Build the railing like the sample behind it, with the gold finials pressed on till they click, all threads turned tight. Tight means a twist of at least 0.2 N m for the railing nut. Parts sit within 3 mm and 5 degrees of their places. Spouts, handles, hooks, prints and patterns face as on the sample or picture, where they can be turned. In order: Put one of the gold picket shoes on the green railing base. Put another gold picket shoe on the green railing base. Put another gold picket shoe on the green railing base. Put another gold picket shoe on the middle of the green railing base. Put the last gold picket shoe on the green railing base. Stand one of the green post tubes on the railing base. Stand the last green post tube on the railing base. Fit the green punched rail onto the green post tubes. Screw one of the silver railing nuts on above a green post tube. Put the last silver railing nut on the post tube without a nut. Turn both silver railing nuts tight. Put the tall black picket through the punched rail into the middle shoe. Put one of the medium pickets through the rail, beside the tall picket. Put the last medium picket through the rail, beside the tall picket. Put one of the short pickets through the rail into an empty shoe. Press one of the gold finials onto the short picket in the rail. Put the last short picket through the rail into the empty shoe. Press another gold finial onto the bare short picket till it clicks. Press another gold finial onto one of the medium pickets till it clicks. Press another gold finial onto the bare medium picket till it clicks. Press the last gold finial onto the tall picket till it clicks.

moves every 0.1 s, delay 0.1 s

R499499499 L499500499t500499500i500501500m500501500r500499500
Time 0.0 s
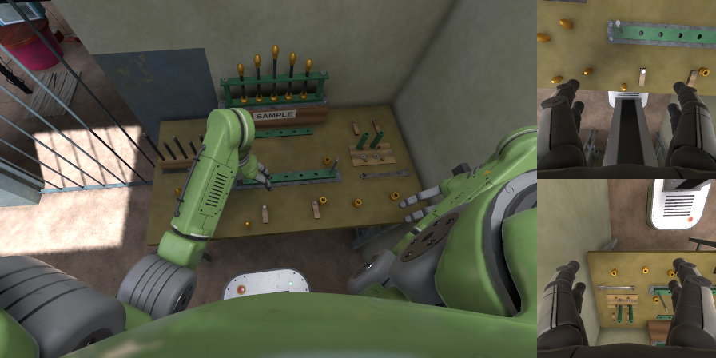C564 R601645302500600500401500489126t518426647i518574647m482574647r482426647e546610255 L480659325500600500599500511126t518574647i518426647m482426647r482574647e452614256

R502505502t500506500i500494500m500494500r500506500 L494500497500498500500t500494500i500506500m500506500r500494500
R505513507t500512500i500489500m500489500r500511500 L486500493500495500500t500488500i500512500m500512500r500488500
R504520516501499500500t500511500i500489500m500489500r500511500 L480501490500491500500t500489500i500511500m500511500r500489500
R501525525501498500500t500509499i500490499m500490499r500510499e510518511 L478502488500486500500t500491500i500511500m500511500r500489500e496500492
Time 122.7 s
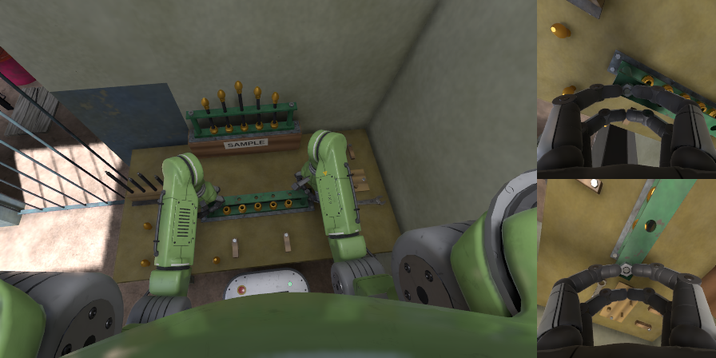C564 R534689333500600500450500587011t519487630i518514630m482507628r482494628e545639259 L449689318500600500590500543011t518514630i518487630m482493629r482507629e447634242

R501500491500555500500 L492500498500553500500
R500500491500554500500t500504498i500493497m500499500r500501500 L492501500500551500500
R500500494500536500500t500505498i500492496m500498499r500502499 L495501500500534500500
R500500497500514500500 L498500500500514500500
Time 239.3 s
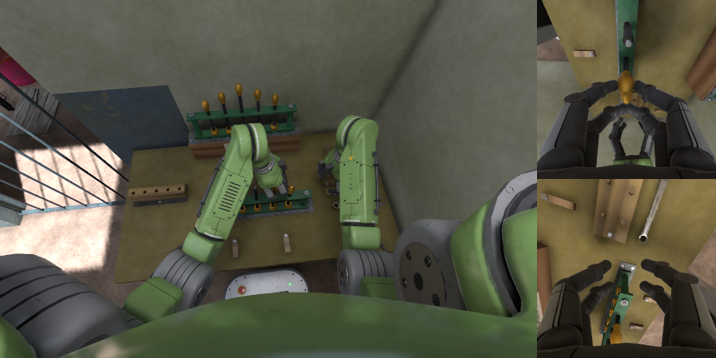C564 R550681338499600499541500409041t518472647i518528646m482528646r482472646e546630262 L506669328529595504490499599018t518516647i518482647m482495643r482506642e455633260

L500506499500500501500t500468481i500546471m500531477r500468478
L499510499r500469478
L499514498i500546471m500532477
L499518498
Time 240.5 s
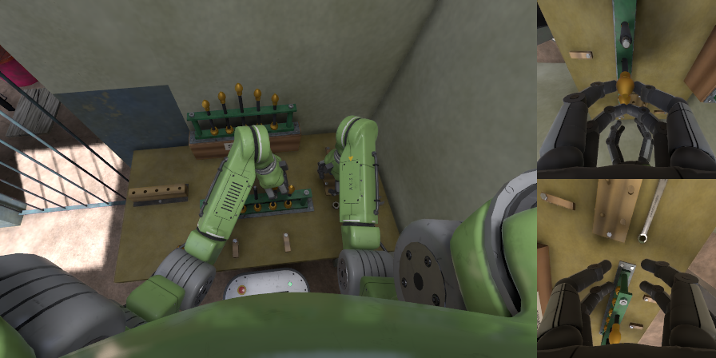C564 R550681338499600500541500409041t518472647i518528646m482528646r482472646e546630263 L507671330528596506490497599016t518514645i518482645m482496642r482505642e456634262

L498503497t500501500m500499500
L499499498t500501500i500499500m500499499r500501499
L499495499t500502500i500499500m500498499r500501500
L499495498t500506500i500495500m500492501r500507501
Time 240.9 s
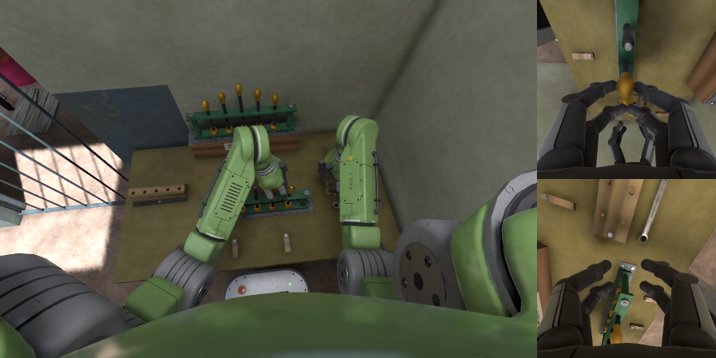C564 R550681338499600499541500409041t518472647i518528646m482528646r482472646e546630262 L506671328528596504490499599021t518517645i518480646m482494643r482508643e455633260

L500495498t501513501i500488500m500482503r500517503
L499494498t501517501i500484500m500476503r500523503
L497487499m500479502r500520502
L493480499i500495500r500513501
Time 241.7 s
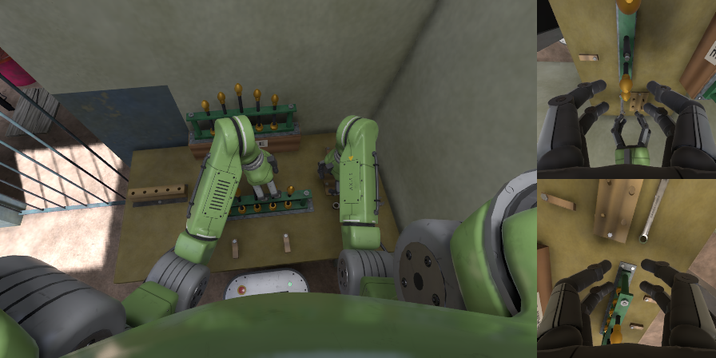C564 R549681338499600499541500409041t518472647i518528646m482528646r482472646e545630262 L498661327530595504490499600056t519536646i518464646m482465646r482535646e452631258

L445499495500502496500
L446503499500502496500
L447509504500502496500
L448514507500502496500
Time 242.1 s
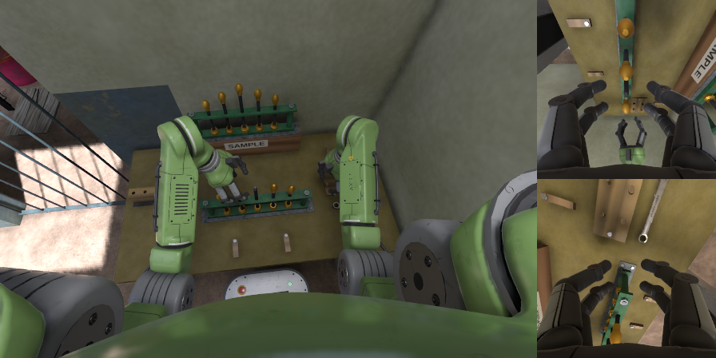C564 R550681338499600499541500409041t518472647i518528646m482528646r482472646e546630262 L472661326538593503493499600056t519536646i518464646m482464646r482535646e447630252

L450520508500502496500
L451524505500502496500
L455528494500502496500
L459530482500502496500
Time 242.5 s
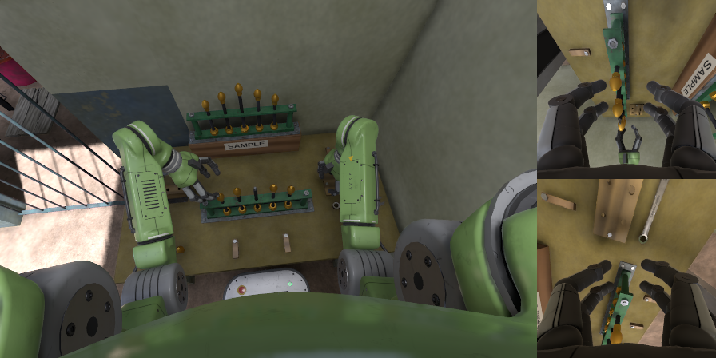C564 R550681338499600499541500409041t518472647i518528646m482528646r482472646e546630262 L453668329544590502496500600056t519536646i518464646m482464646r482535646e444629255

L466531470500502497500
L472529463501502497500
L478528458500502496500
L481527457500502496500
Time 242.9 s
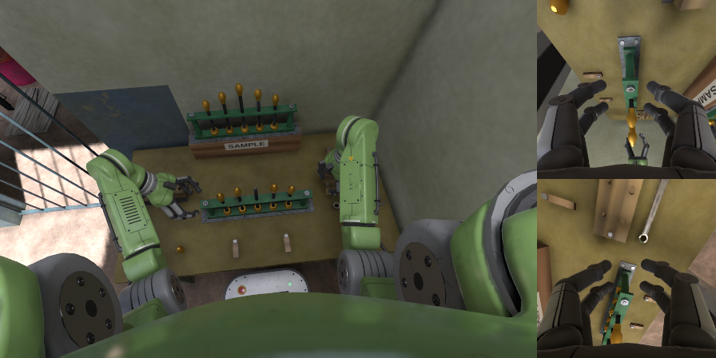C564 R550681338499600499541500409041t518472647i518528646m482528646r482472646e546630262 L438681318550587501499499600056t519536646i518464646m482464646r482535646e444631250

L483527456499503496500
L483526457499503497500
L485527460
L488527465499501499500
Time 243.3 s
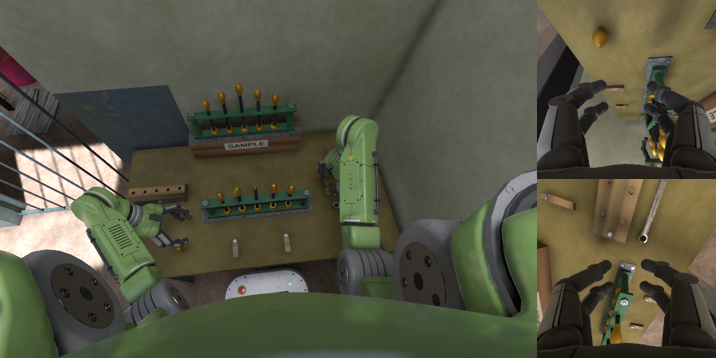C564 R550681338499600499541500409041t518472647i518528646m482528646r482472646e546630262 L429693300556583499502499600056t519536646i518464646m482464646r482535646e447631245

L493524479
L497519492500500501500
L499511498
L500505499
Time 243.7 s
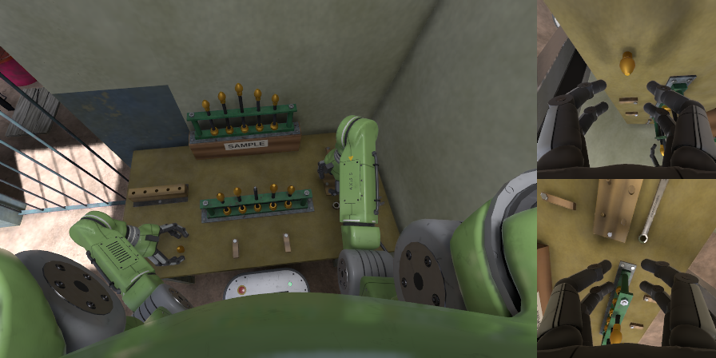C564 R550681338499600499541500409041t518472647i518528646m482528646r482472646e546630262 L426703290557582499503500600056t519536646i518464646m482464646r482535646e448633244

L500502499
hold
hold
L501511500t500497500i500503500m500502500r500497500
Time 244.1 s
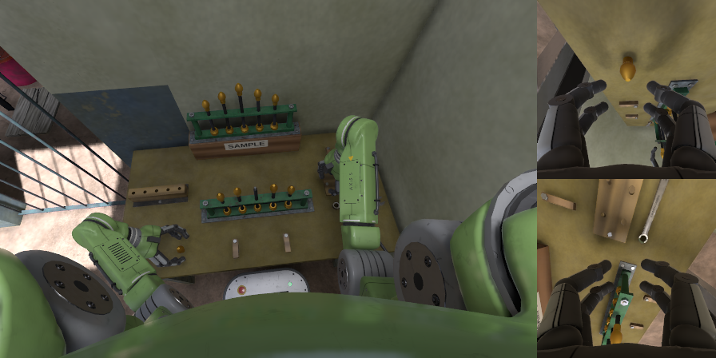C564 R550681338499600499541500409041t518472647i518528646m482528646r482472646e546630262 L426705290556583499503500600056t519536646i518464646m482464646r482535646e448633243

L501521501499500500500t500492500i500508500m500508500r500492500
L500516500t500488500i500512500m500512500r500488500
L500507499t500488500i500512500m500512500r500488500
Lt500488500i500512500m500512500r500488500
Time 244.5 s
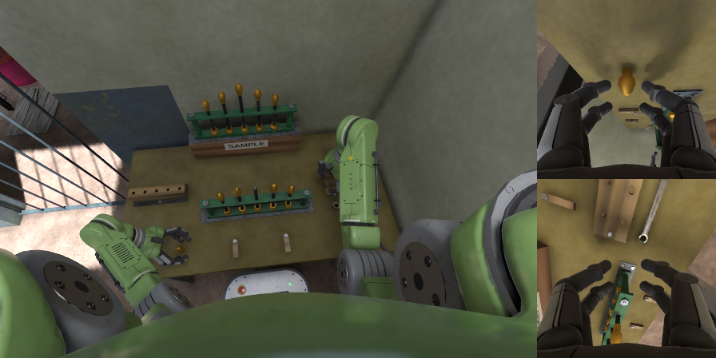C564 R550681338499600499541500409041t518472647i518528646m482528646r482472646e546630262 L426711290557582498503501600037t519526646i518473646m482473646r482526647e447635245

L500500499t500488500i500512500m500512500r500488500
Lt500499500i500502500m500502500r500498500
L501498499t500496497i500508496m500506497r500493497
L501490501t500490495i500517493m500512494r500487494
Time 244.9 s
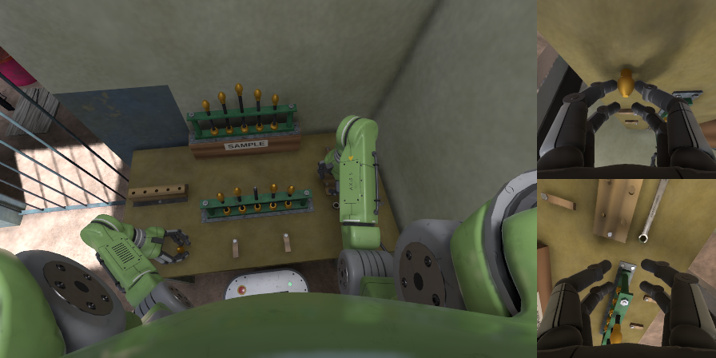C564 R550681338499600499541500409041t518472647i518528646m482528646r482472646e546630262 L426711290556583498503501600023t519518647i518480647m482483646r482516646e447635245

L502479505t500485494i500520491m500517492r500482492
L505472517i500519493m500512495r500488495
L510469530500501500500t500485494i500520492m500509497r500492496
L514467537500503500500r500492497
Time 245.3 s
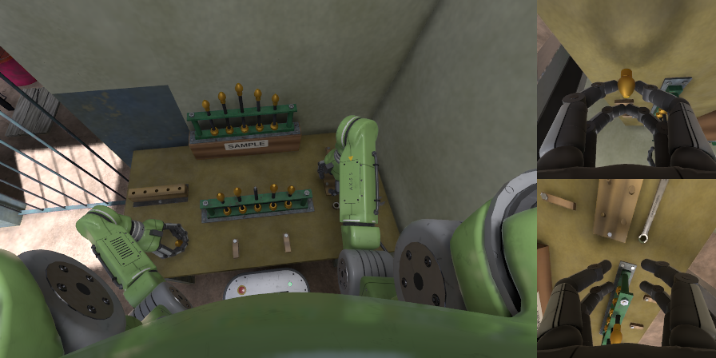C564 R550681338499600499541500409041t518472647i518528646m482528646r482472646e546630262 L428702296556583498503501600019t519517646i518482646m482493641r482505642e447634244

L518466537500504499500
L523464535501505499500
L526462531501506499500
L529461527500506499500
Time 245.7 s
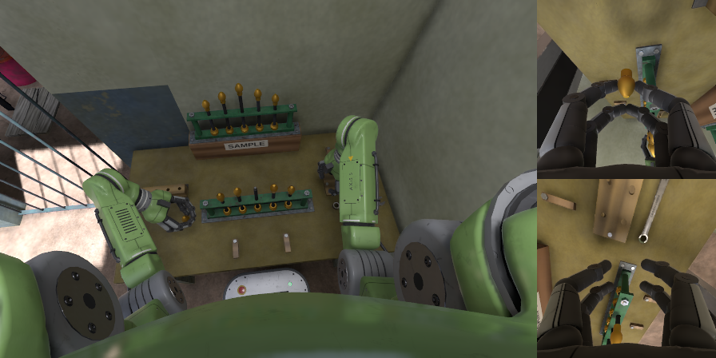C564 R550681338499600499541500409041t518472647i518528646m482528646r482472646e546630262 L437687312555583494510500599019t519517646i518482646m482494642r482505642e444631249

L531461524500506499500
Re500501500 L532461522501506499500e499483515
L533460521501506499500
L534461519500506499500
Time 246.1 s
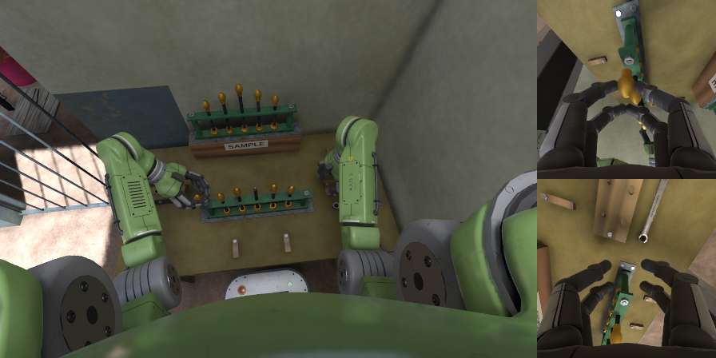C564 R550682338499600499541500409041t518472647i518528646m482528646r482472646e546631262 L450670322555583489520500598019t519517646i518482646m482494642r482505642e442626256

L535462518500506499500
L537463516500506499500
L541465512500506500500
L545471504500506500500
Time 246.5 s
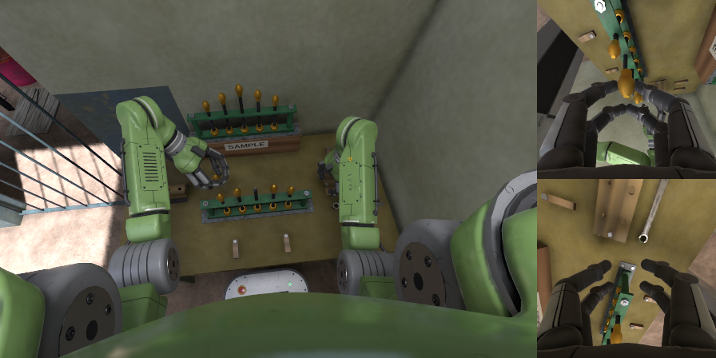C564 R550682338499600499541500409041t518472647i518528646m482528646r482472646e546631262 L467654330554583483529501596019t519517646i518482646m482494642r482505642e444617264

L547478497501506499500
L545489490501504499500e510505498
L538501485500502499500
L524511488
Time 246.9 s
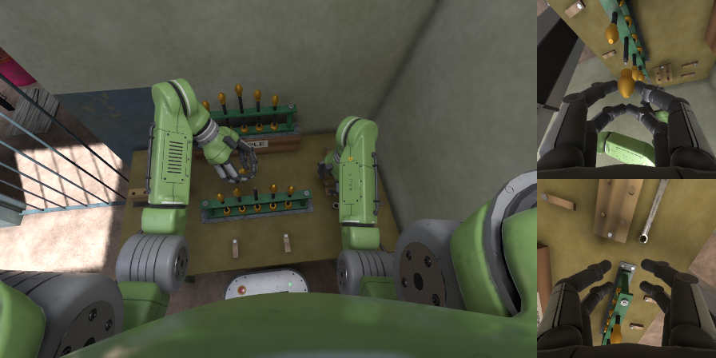C564 R550682338499600499541500409041t518472647i518528646m482528646r482472646e546631262 L486647328552583480536500593019t519517646i518482646m482494642r482505642e448613266

L510517494
L502513498
L500507499t500489496i500514495m500502499r500498499
Lt500493498i500508498m500497501r500503501
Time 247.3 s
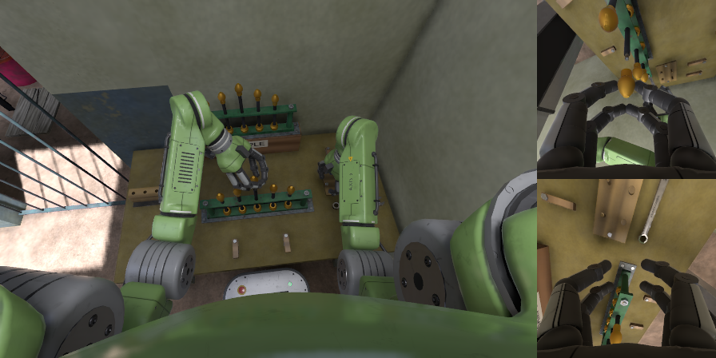C564 R550682338499600499541500409041t518472647i518528646m482528646r482472646e546631262 L491652326552583479536500593019t519517646i518482646m482494642r482505642e450619265

L499500498
Li500509498m500498501
hold
L500500499
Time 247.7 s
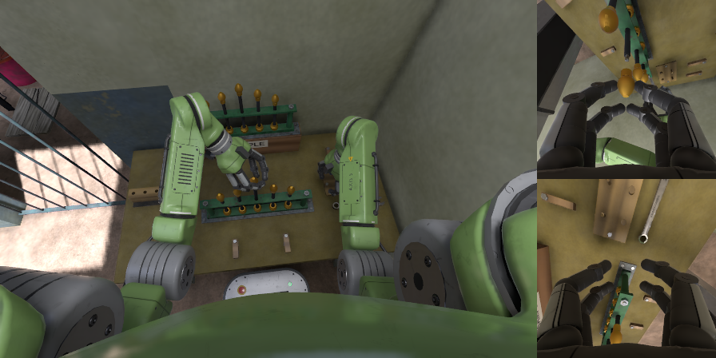C564 R550682338499600499541500409041t518472647i518528646m482528646r482472646e546631262 L491653325553582479536500593020t519517646i518481647m482491643r482508643e450620264

L500505499
L500510499501500499500
L500511498
L500510498
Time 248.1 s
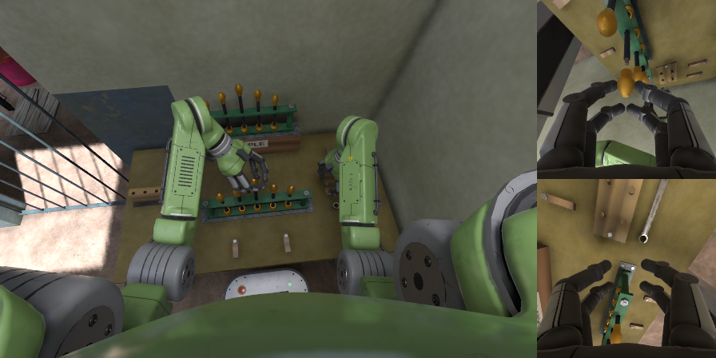C564 R550682338499600499541500409041t518472647i518528646m482528646r482472646e546631262 L491656325553582480536500593020t519517646i518480647m482491643r482508643e449621264

L500508499
L500505499
L500505499
L500505499
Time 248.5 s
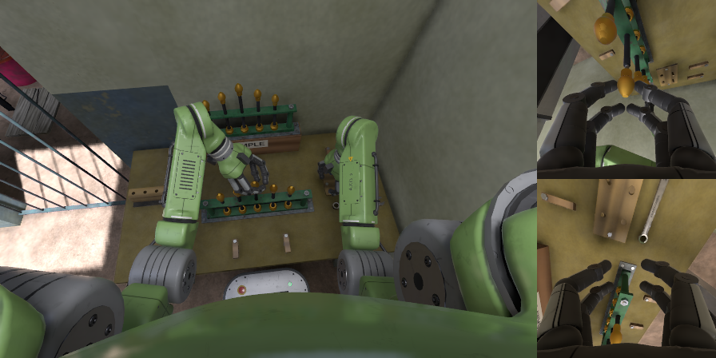C564 R550682338499600499541500409041t518472647i518528646m482528646r482472646e546631262 L491659325553582480536499593020t519517646i518480647m482491643r482508643e449623263

hold
hold
L499500499
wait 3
L500502498t500490496i500517494m500505498r500495498
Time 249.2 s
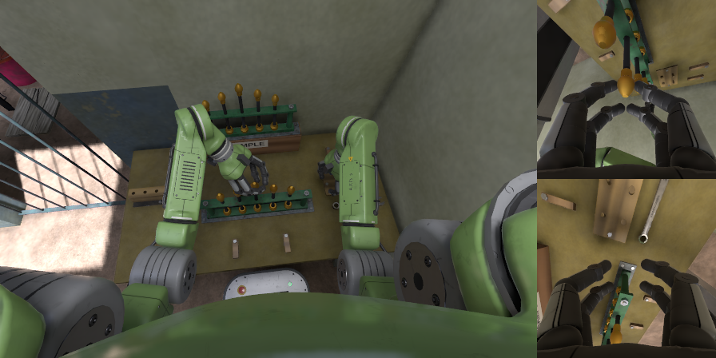C564 R550682338499600499541500409041t518472647i518528646m482528646r482472646e546631262 L491660325553582480536499593020t519517646i518480647m482491643r482508643e449624263

L500504498t500485494i500523490m500511495r500489495
L500505499m500511495
L500506499t500483493i500523490m500510495r500490495
L499510499t500480492i500527489m500514493r500486493
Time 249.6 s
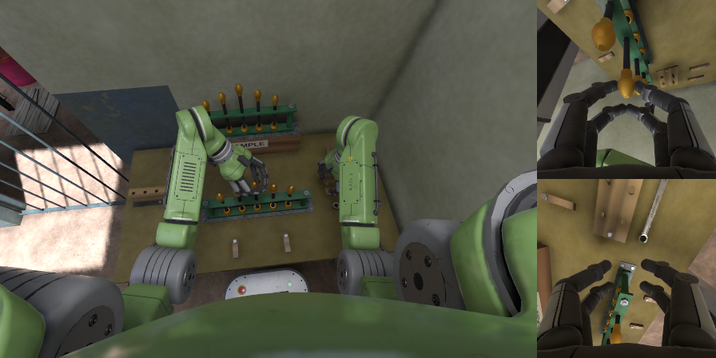C564 R550682338499600499541500409041t518472647i518528646m482528646r482472646e546631262 L492662326553582480536499593018t519517646i518482646m482494642r482505642e449625263

L499514499t500477490i500531486m500518490r500482490
L499517498t500475488i500535482m500522487r500478487
L499519497t501472485i500539478m500526483r500475483
L499519498t501470483i500542475m500529480r500472480
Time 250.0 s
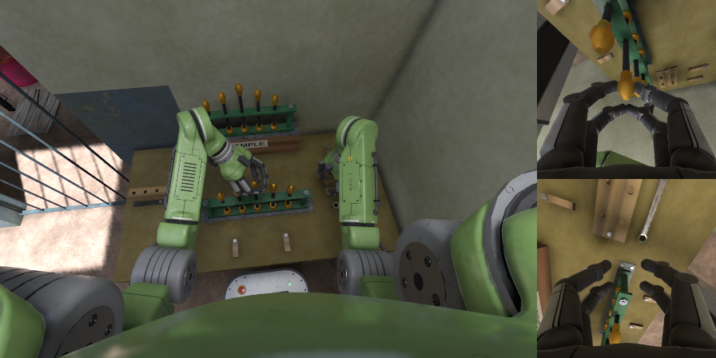C564 R550682338499600500541500409041t518472647i518528646m482528646r482472646e546631263 L491663327553582481536498593017t518515645i518483644m482494642r482504642e449625264

Lt501469482i500543474m500530479r500470479
hold
hold
L499512497t501484493i500525491m500517491r500484491
L499506497t500500501i500501501m500501500r500499500
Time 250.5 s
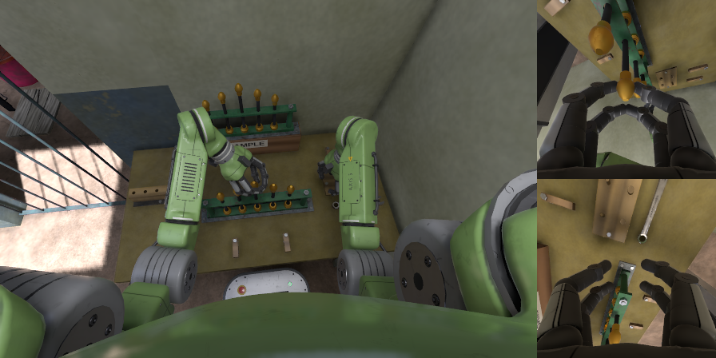C564 R550682338499600500541500409041t518472647i518528646m482528646r482472646e546631263 L491663327553583481536498593016t517515645i518482644m482494642r482504641e449625264

L499502498t500501500i500500501m500499500r500501500
L500498499i500499500m500499500r500501500
L500495499t500501499i500499499m500499499r500501499
L500496498t500501499i500498499m500498499r500502499
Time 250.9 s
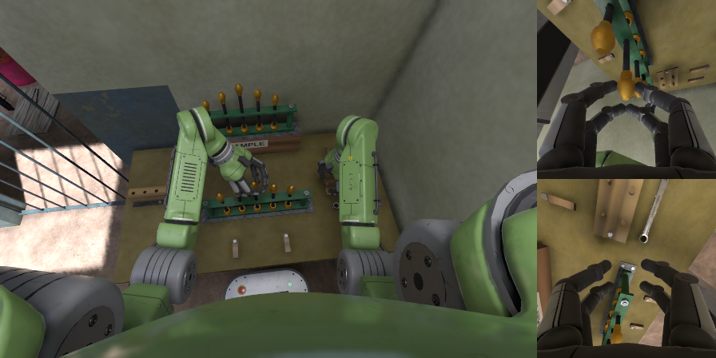C564 R550681338499600499541500409041t518472647i518528646m482528646r482472646e546631262 L491662325553582480536499593022t517518645i518480645m482492643r482507642e449625262

L500496497t500509500i500492500m500487502r500514502
L499494498t501511501i500491501m500485503r500516503
L497488499t501507502i500494502m500486504r500515504
L492484501501500502500t501501501i500498501m500492502
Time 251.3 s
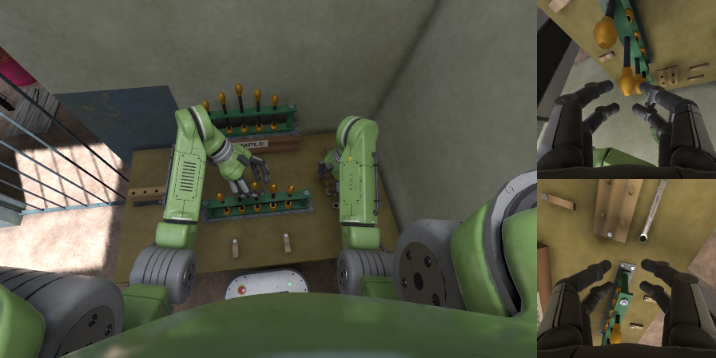C564 R550681338499600499541500409041t518472647i518528646m482528646r482472646e546631262 L491660325553582480536499593038t518527646i518473645m482480645r482519644e449624263

L480490503502500505500i500501500m500495501r500505501
L468498505503500508500i500502500
L458503506504500510500r500502500
L453504507504501512500
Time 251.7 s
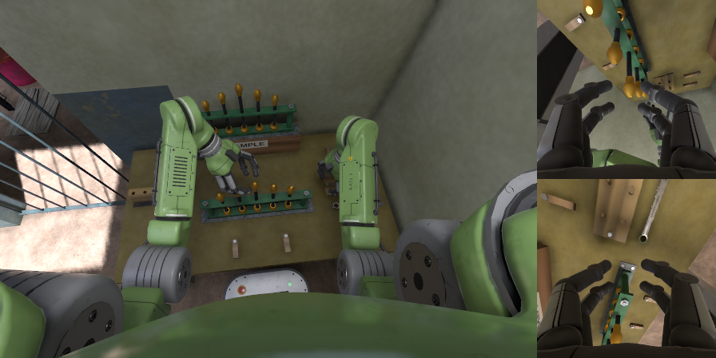C564 R550682338499600499541500409041t518472647i518528646m482528646r482472646e546631262 L480657327546587483536499593038t519527646i518473646m482474646r482526646e448620263

L452505507504501513500
L452505507505500513500
L451506507505500513500
L451506508505500514500
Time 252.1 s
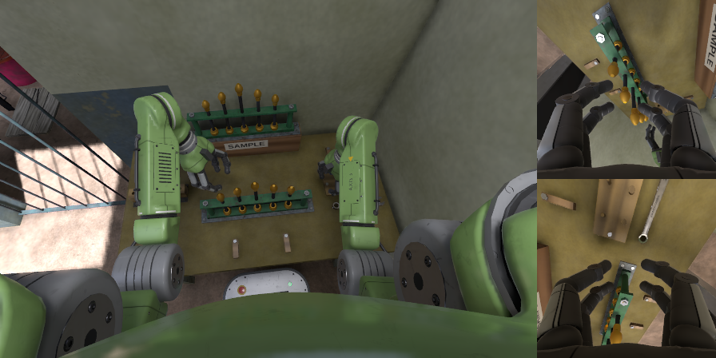C564 R550681338499600499541500409041t518472647i518528646m482528646r482472646e546631262 L459659331530595490536499593037t519527646i518473646m482474646r482527646e446616263

L451506508505500514500
L452505508505500513500
L454505507504500513500
L457506507504500512500
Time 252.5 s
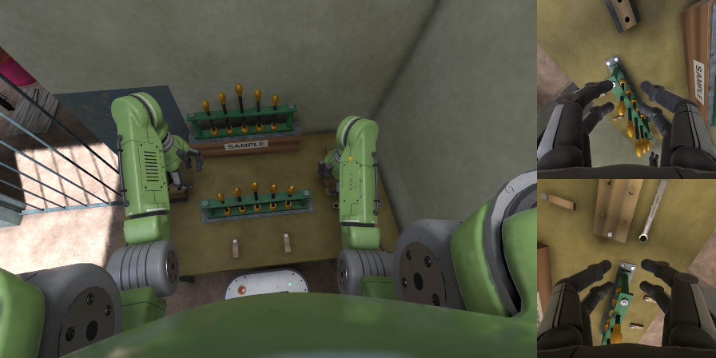C564 R550681338499600499541500409041t518472647i518528646m482528646r482472646e546631262 L437662335511599496536500593037t519527646i518473646m482474646r482527646e444615263

L468509505503500509500
L481512503502500506500
L492510501
L498505500
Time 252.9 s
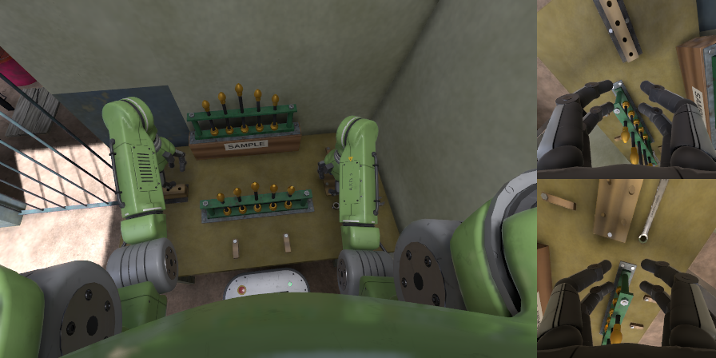C564 R550681338499600499541500409041t518472647i518528646m482528646r482472646e546631262 L425667337500600499536501593037t519527646i518473646m482474646r482527646e443618264

hold
hold
L501500499501500500500
hold
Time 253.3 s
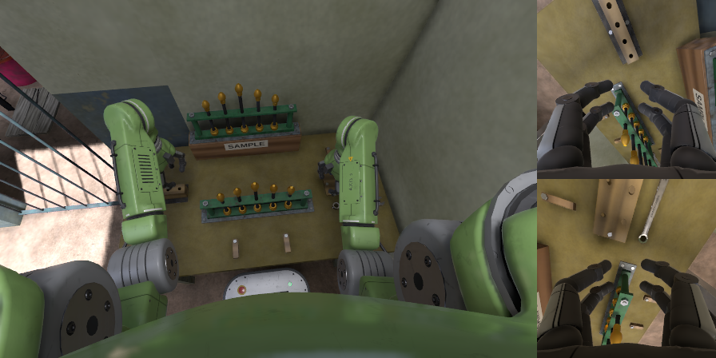C564 R550681338499600499541500409041t518472647i518528646m482528646r482472646e546631262 L425668338500600500536500593037t519527646i518473646m482474646r482527646e443619264

hold
L500499499
hold
hold
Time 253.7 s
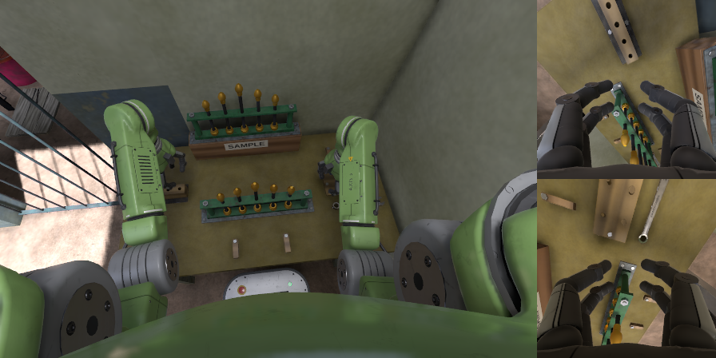C564 R550682338499600499541500409041t518472647i518528646m482528646r482472646e546631262 L425668338500600500536500593037t519527646i518473646m482474646r482527646e443619264

hold
hold
hold
hold
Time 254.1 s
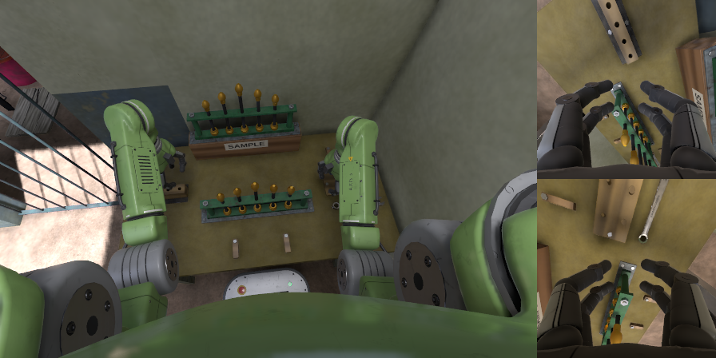C564 R550681338499600499541500409041t518472647i518528646m482528646r482472646e546631262 L425668338500600500536500593037t519527646i518473646m482474646r482527646e443619264

done
